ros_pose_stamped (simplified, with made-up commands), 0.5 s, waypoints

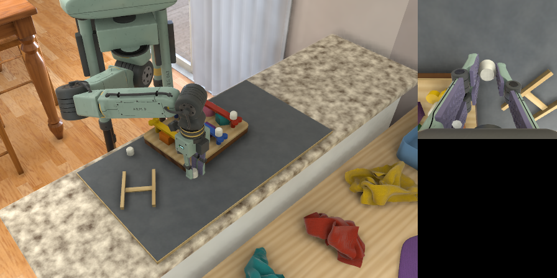R 714 94 92, 0 0 -100, 52 -86 0, 22. Base. Camera 1500 -88 954, -71 20 -68, 28 96 0
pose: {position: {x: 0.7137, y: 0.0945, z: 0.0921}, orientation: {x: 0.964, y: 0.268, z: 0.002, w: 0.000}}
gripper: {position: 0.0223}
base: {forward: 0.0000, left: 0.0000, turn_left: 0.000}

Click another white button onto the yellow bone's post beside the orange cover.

pose: {position: {x: 0.5407, y: 0.0521, z: 0.1481}, orientation: {x: 0.964, y: 0.268, z: -0.003, w: 0.000}}
gripper: {position: 0.0004}
base: {forward: -0.0002, left: 0.0000, turn_left: 0.000}
